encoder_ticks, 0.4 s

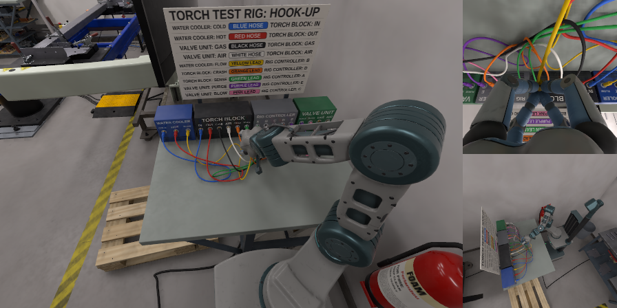R joints 56 -99 4 132 29 8 -15, 561 24 131, 70 0 -71, 51 70 50, 5, tips 0 -16 153, 15 0 154, 0 8 151, -9 0 151. Torso joints 578. Base. Head -6 49. Camera 18 155 688, 66 -7 -75, -10 -100 0
2680,922,2091,3544,2380,2139,1876,5,0,-16,153,15,0,154,0,8,151,-9,0,151,578,0,0,2048,1983,2601

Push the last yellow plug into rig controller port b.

2748,1160,2218,3405,2179,2073,1668,0,0,6,139,-20,0,127,0,-19,128,19,0,128,578,0,0,2048,1982,2601
